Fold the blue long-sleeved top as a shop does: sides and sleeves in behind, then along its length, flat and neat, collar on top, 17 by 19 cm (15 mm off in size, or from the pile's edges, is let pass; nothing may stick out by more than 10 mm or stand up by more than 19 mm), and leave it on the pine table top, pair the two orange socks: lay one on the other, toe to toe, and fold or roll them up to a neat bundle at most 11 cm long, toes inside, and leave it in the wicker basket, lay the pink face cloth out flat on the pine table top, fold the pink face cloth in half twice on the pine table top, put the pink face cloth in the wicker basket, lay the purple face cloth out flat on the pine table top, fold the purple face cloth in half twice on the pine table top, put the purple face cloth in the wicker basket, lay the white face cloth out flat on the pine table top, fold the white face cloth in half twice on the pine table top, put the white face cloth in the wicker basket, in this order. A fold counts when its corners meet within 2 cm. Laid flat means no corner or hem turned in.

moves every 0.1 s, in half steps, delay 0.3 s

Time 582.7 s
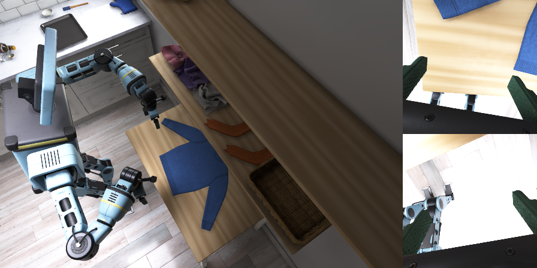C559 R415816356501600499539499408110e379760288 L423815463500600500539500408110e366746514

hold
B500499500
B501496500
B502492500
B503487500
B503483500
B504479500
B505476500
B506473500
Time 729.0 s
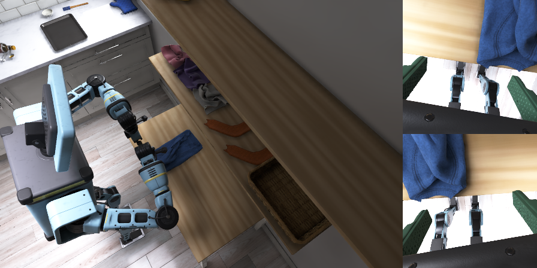C559 R429819390506600505563500422110e452780317 L404819431507600503546499411110e351769490

R513502491500492500500 L533516498502498496485
R525504480500484500500 L566530496504498492469
R530504476500484500500 L575536495506498491500
R528502477500484500500 L572534494506498488475
R523504481499482498500 L566534496506498488500
R521504482499484498500 L560536498505496489489e527510473
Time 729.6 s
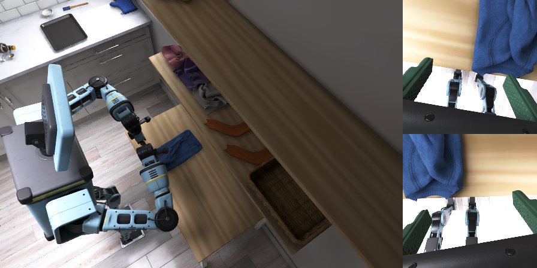C559 R432819388505600505568500426110e452779313 L410822431509599504547499412089e355771487

R521504482499486498500 L559536499505496489500
R521502482500486500500 L557536500506498488491
R520504483500486500500 L556536499507498490500
R518504484499488498500 L554536500506498491492
R517504485499488498500 L549536499506498491500
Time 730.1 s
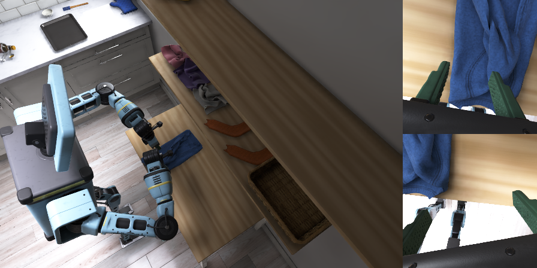C559 R439820382505600505578499438110e452777305 L428832430518598510550499413054e363774479

R513504488500488500500 L542536499506498491493
R510502490500488500500 L530532500506498491500
R506500495499490498500 L517530503504498492500
R502500499499492498500 L508528501
R500502500500494500500 L502526499500500497500
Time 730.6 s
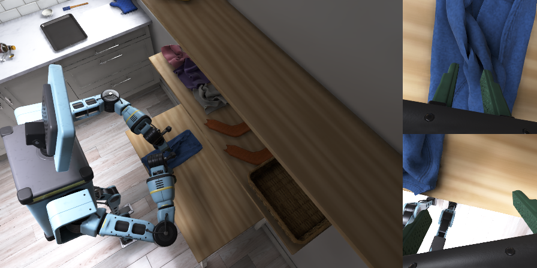C559 R443821378505600505585498448110e451776300 L442842430526595516552500414030e369779471

R500500500500496500500 L500526500e499506496
R500500500500496500500 L500522500
L500510500
hold
hold
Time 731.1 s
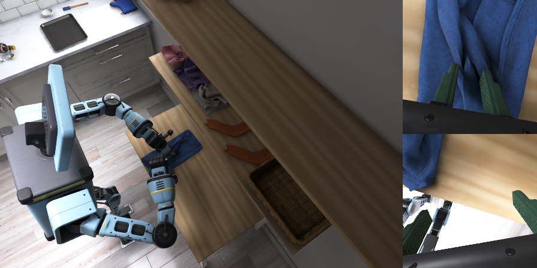C559 R444821377505600505589498454110e451776299 L445849430529594518552500415030e369783468

hold
hold
L500500500500500500493
hold
hold
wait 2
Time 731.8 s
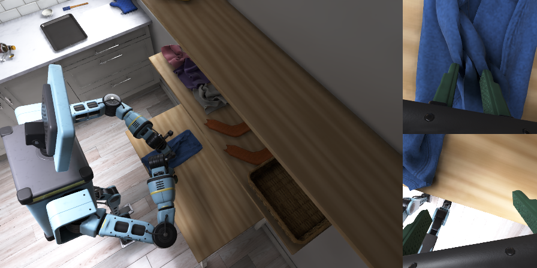C559 R444821377505600505589498455110e451776299 L445851430529594518552500415028e369783468

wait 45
L500502500500500500492
hold
hold
hold
L500500500500500500494
hold
